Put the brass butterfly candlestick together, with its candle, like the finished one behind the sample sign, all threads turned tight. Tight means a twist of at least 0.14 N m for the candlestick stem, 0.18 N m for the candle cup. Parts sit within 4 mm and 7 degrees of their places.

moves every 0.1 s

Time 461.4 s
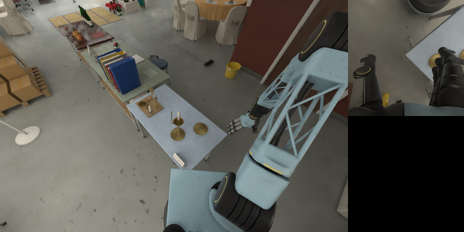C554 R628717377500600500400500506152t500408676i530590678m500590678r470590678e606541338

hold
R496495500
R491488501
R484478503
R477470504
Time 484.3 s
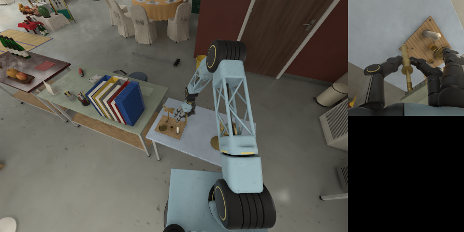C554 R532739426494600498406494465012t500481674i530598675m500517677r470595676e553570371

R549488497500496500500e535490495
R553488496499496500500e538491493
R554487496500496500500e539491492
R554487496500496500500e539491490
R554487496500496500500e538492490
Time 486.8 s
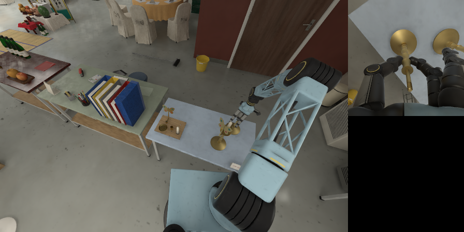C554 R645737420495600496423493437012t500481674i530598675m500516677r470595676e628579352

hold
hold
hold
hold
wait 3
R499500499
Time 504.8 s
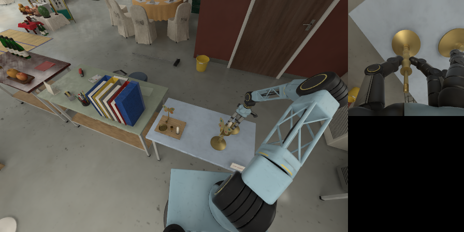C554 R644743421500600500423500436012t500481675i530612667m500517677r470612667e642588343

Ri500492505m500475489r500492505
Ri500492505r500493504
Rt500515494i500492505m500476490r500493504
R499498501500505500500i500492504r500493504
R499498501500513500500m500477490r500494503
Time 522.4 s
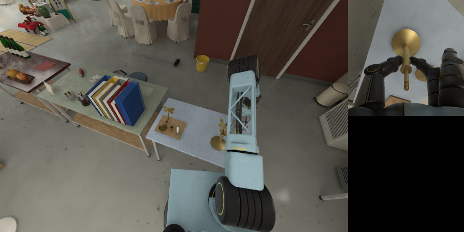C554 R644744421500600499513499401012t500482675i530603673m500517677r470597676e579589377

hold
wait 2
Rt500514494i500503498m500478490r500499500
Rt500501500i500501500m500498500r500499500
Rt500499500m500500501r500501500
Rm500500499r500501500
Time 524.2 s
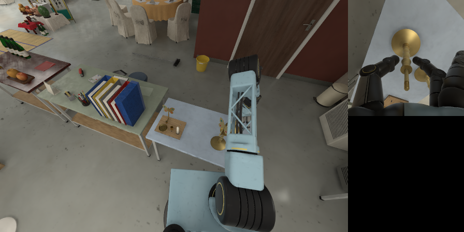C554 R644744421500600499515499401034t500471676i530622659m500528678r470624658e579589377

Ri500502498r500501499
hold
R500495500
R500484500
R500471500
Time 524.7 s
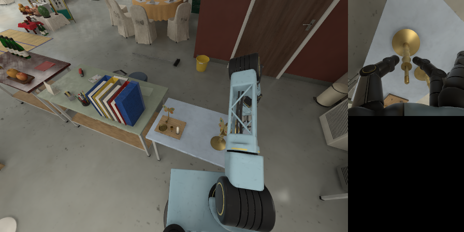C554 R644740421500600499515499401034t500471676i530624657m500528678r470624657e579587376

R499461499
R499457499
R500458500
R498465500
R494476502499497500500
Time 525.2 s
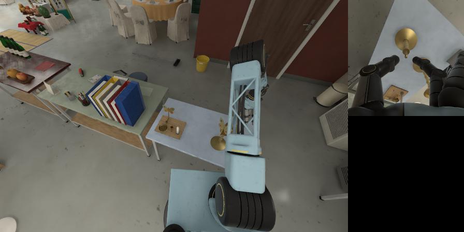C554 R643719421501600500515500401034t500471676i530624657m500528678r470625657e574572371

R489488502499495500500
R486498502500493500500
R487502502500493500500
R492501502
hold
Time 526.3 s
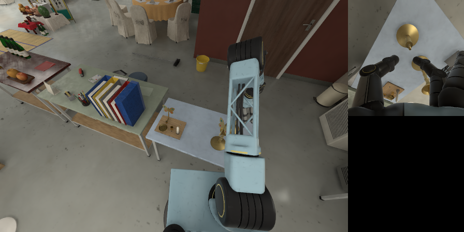C554 R638718422501600499524499403040t500467677i530622659m500531680r470622659e571569370

Rt500453505i500475517m500545504r500475517
Rt500448499i500472517m500548499r500471517
Rt500457494i500478512m500541495r500478512
Rt500476493i500488505
Rt500488495m500511497
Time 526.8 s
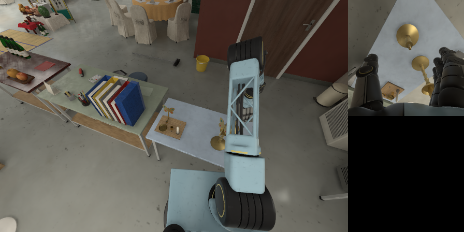C554 R638718422501600499524499403152t500412678i530592678m500587680r470592678e571569370

hold
R499499500t500499499i500499500m500500499r500498500
R491496501500495500500t500504499i500495500m500496499r500495500
R480492503500490500500t500507500i500492500m500492500r500492500
R468487505500484500500t500509500i500490500m500491500r500490500
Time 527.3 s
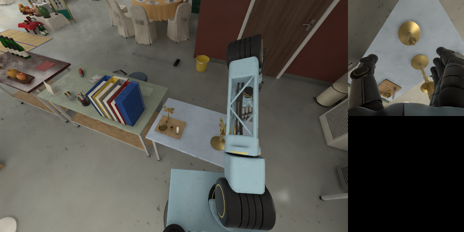C554 R632716423501600499534499406146t500414676i530584678m500584678r470584679e568567369

R461484507500480500500t500510500i500490500m500490500r500490500
R457483508500478500500t500509500i500490500m500490500r500490500
R456485507499478500500t500507500i500489500m500489500r500490500
R455488508499478500500t500506500i500489500m500489500r500490500
R455492508500478501500t500506500i500489500m500489500r500490500
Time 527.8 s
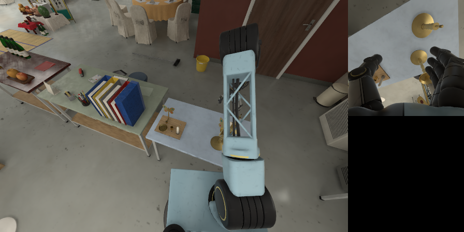C554 R608708427501600500569499428119t500425677i530567678m500567679r470568679e557556364

R455496508500478501500t500507500i500489500m500489500r500490500
R454500508500478500500t500508499i500489500m500489500r500489500
R454504508499478500500t500508499i500488500m500489500r500489500
R453506509499478500500t500509499i500488500m500489500r500489500
R454506509500478500500t500509500i500488500m500489500r500489500
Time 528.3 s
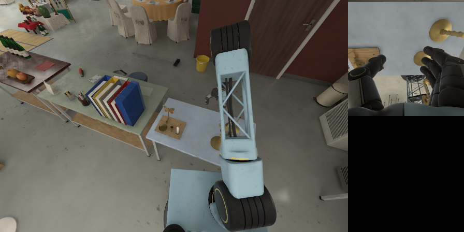C554 R583709431501600500593499463091t500436676i530550678m500551678r470552679e548554362

R454507508500478501500t500510500i500488500m500488500r500489500
R454507507500478501500t500511500i500488500m500488500r500489500
R455507508500479500500t500511500i500488500m500488500r500488500
R455506508500479500500t500510500i500488500m500488500r500488500
R453507508500478501500t500510500i500495500m500494500r500489500
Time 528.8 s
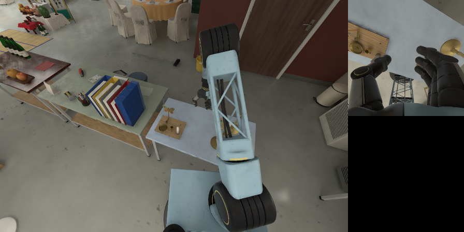C554 R559713435501600500600499503060t500450676i530533678m500534679r470535679e540555362

R454507508500478501500t500511500i500495500m500494500r500494500
R455507508500478500500t500512500r500496500
R455506509500478500500t500512500
R453507508500478501500t500502499i500498499m500498499r500497499
R454507508501479501500t500509497i500494498m500494498r500494498
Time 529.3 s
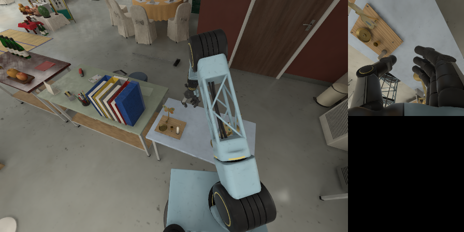C554 R534717439500600499590500543043t500463676i530529678m500529678r470529678e531560363

R455507508501479500500t500502500i500500499m500500499r500500499
R454506508500478500500t500504500i500501500m500501500r500501500
R454507508500478500500t500500501
R454507508500478500500t500508499i500497500m500497500r500496500
R455506508500478500500t500500501i500501501m500501501r500501501
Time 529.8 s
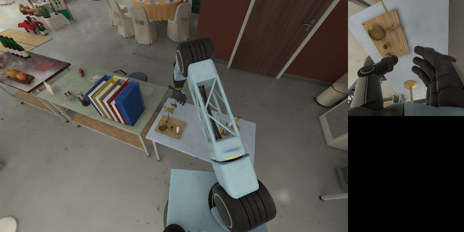C554 R509720444501600500565500576035t500469675i530527677m500527677r470527678e522566364

R454507508500479501500t500501500i500501500m500500501r500500501
R456507508500479501500t500499501i500502501m500502501r500503501
R463507507500482500500m500501500
R472506505500487500500
R483509502501492501500
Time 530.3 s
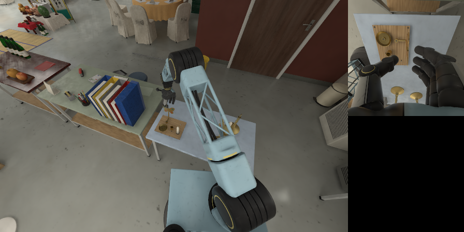C554 R489724447500600499538501593037t500468676i530529678m500529678r470529679e515575366

R494512502
R500509500
R500504500500500500500
hold
hold
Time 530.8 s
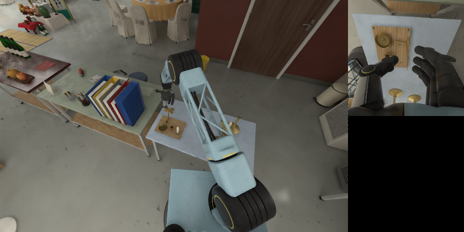C554 R488727447500600500536500593037t500468676i530529678m500529678r470529679e514578367

R501499500
hold
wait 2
R501507498
R502514496
R502524496
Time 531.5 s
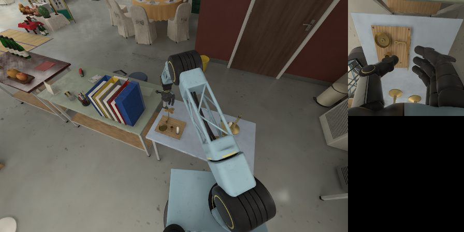C554 R489730446500600500536500593037t500468676i530529678m500529678r470529679e514579368

R501530499t500502500i500498500m500498500r500497500
R501530499t500506500i500494500m500494500r500494500
R500523500t500509500
R500511500t500505500i500494500m500495500r500494500
Rt500505500i500494500m500495500r500494500
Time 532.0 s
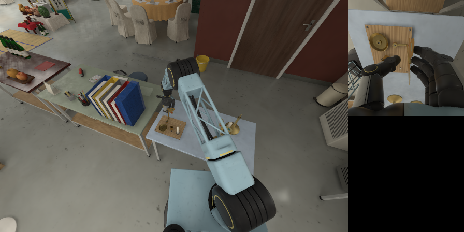C554 R489743446500600500536500593026t500475676i530524678m500524678r470524679e513588371

R500500500t500501500i500499500m500499500r500499500
Rt500506498i500498499m500497499r500497499
Rt500513494i500495497m500494497r500494497
Rt500522491i500490496m500488496r500489496
Rt500522490i500489496m500488496r500489496
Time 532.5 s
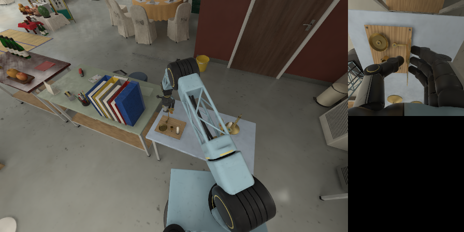C554 R489743446500600500536500593008t500486672i530517676m500518676r470516676e513588371

Rt500517492i500490497m500489496r500490496
Rt500514494i500491498m500487496r500491498
Rt500514494m500486496
hold
Rt500516493i500491497r500491497
Rt500517492i500490497m500486495
Rm500485495
R500499499
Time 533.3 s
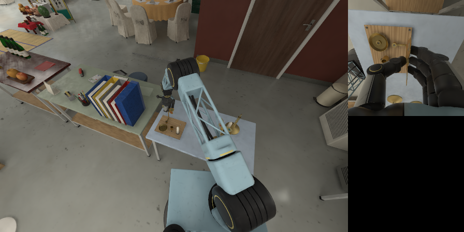C554 R489742446500600500536500593003t500490672i530513676m500517677r470512676e513588370

R500491499r500490496
R501482499
R505476500t500518491i500489496m500485494r500490496
R511476500
R523480498
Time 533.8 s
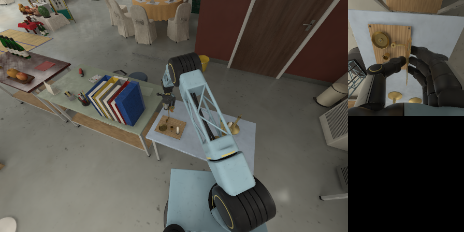C554 R490735446500600500536500593003t500489672i530513677m500516678r470512676e515581369

R532483498
R540484496499499500500
R544483496
R548482496500499500500
R550481495500498500500
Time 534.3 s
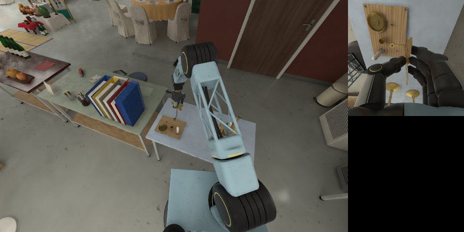C554 R510726444500600500535500594003t500490672i530513677m500516678r470512676e528570368

R552480495
R553480495500499499500
R553479495500499499500
R553479495
R554480496500499500500
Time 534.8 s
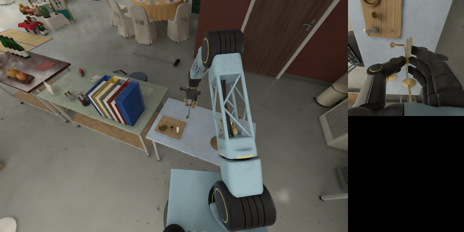C554 R541714442500600501532499595003t500490672i530513677m500516678r470512676e545558364

R554481496500498500500
R553480495
R552479494499499500500
R552479495500498500500
R553480495
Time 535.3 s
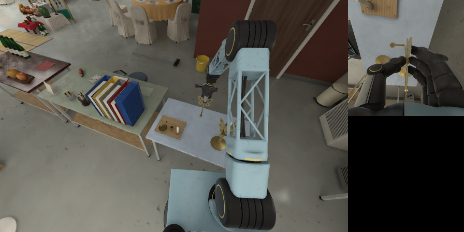C554 R569704440500600502529498596003t500490672i530513677m500516678r470512676e563550359

R553480496500499499500
R552480495500499499500
R552480495500498500500
R553480495i500489495m500484494r500491497
R553480495500499500500
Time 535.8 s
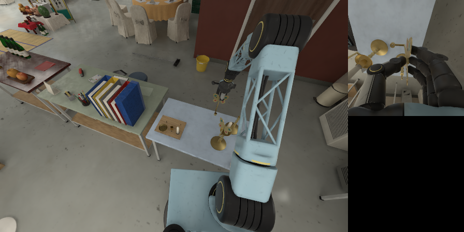C554 R595694438500600503527497596003t500490672i530513677m500516678r470512676e579545353

R552480496500499499500
R551480495500499499500
R551481495500499500500
R547483496500499500500
R541487496500499500500
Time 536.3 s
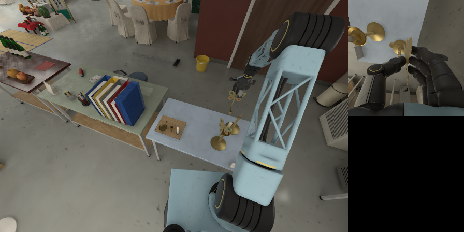C554 R625683435501600503525497597003t500490672i530512677m500516678r470512677e592543347

R531493497
R524498498500499500500
R516502499
R509504499
R504504500500500499500
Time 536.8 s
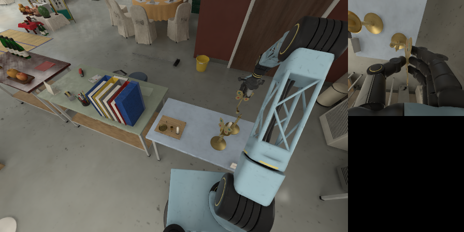C554 R637683435500600503523497597003t500490672i530512677m500516678r470512677e598545347

R501504500
hold
R500501499
hold
hold
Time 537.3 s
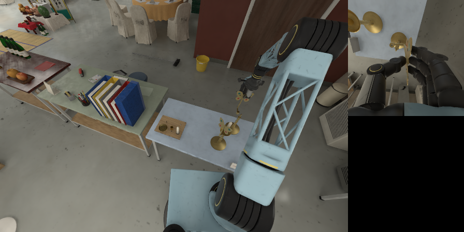C554 R637684435501600503523497597003t500490672i530512677m500516678r470512677e598546347

hold
hold
hold
R500497500504500499500
R500496500507500499500m500483492
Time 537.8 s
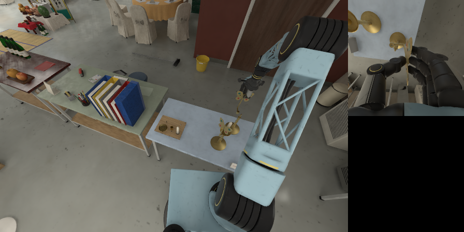C554 R637684435502600507523493597003t500489672i530512677m500516678r470512677e598545346

R500496499505500499500
hold
hold
hold
hold
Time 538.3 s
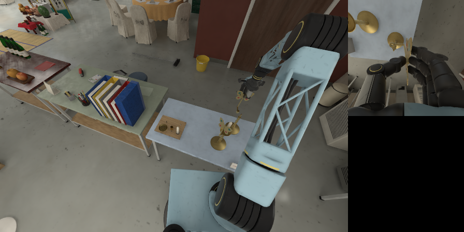C554 R637683435502600510523490597003t500489672i530512676m500516678r470512677e598543344

hold
hold
R510500498
R519501496
R523501496
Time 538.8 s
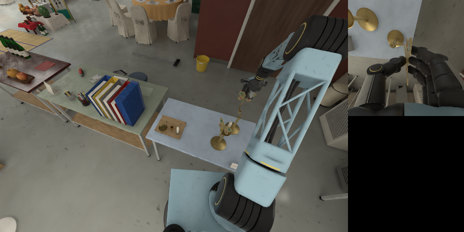C554 R641684434502600510523490597003t500489672i530512676m500516678r470512677e600544344

R519501497501500500500
R510500499
R503499499
hold
hold
hold
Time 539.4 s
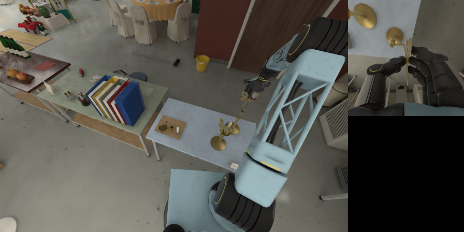C554 R646684433502599510523489597003t500489672i530512676m500516678r470512677e603545344

R500500499
R501502499
R501502499
R501502500
R501502499
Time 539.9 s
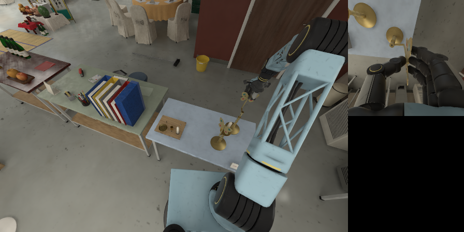C554 R647685433502599510523489597003t500489672i530512676m500516678r470512677e603545344

R501503499
R501503499
R501503499t500517492i500489495
R500503500
R499503500
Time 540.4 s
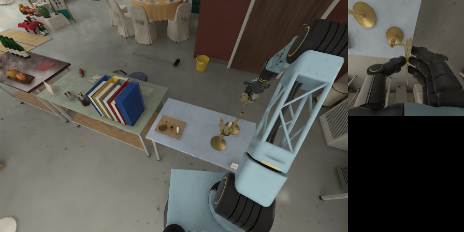C554 R647687433502599510523489597003t500489673i530512676m500516678r470512677e604546344

R499504500
R500505500
R500505500
R500504500
R500504500
